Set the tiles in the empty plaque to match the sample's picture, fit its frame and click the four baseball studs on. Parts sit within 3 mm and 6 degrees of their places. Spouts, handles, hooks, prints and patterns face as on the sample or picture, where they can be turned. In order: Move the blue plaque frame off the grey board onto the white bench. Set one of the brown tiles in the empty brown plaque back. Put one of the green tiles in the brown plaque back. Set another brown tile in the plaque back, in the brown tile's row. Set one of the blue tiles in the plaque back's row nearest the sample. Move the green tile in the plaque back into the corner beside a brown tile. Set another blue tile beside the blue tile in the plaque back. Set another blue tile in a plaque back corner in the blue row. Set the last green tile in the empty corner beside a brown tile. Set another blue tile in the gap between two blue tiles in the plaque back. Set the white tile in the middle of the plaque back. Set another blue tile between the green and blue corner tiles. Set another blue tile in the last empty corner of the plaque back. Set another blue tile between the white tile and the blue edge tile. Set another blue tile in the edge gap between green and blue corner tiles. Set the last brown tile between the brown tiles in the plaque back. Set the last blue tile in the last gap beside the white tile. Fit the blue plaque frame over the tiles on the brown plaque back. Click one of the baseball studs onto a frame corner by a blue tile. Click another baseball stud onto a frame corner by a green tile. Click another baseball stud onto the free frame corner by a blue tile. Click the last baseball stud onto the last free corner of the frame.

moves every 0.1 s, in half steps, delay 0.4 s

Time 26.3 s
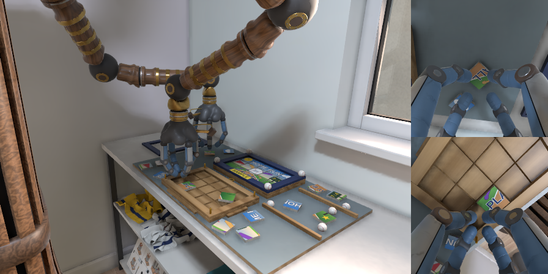C518 R479608476500600499418500443020t500480679i520500679m500520679r480500679e547483419 L505610553501600499400501501043t500532679i531500679m500469679r469500679e402527532

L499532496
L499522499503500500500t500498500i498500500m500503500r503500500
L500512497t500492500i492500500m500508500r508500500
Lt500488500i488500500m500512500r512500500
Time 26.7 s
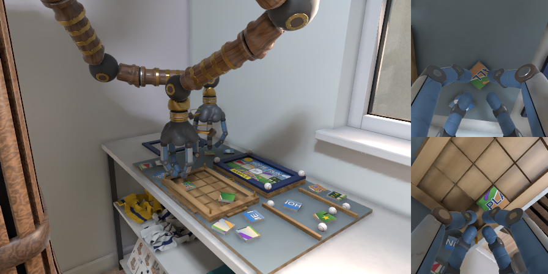C518 R479608476500600499418500443020t500480679i520500679m500520679r480500679e547483419 L505611552501600499400501501043t500532679i531500679m500469679r469500679e402527532

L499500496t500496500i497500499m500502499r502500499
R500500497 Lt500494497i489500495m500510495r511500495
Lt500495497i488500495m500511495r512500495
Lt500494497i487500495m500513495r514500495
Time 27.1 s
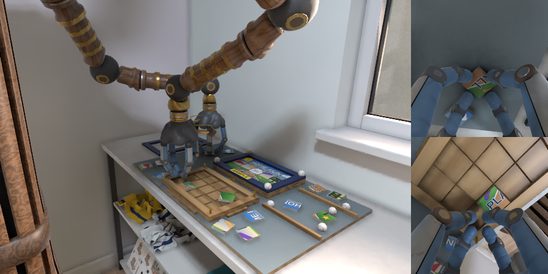C518 R480608476500600499418500443020t500480679i520500679m500520679r480500679e547483419 L505617552501600500400501501038t500529679i529500679m500471679r471500679e403528530

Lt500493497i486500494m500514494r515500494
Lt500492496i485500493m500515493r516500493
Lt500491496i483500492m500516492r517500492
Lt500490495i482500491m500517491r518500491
